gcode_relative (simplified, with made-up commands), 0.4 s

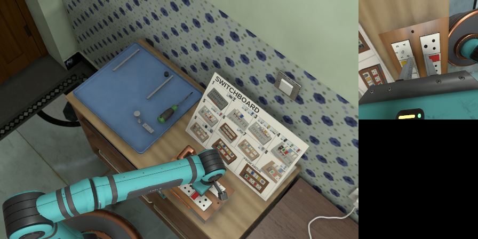R 483 -296 76, 0 0 -100, -99 15 0, 29. Camera 33 -493 1500, 39 27 -88, 58 -82 0

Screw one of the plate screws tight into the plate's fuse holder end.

G91 G1 X30.1 Y109.2 Z4.0 A-0.1 B0.1 C10.9 S40.1
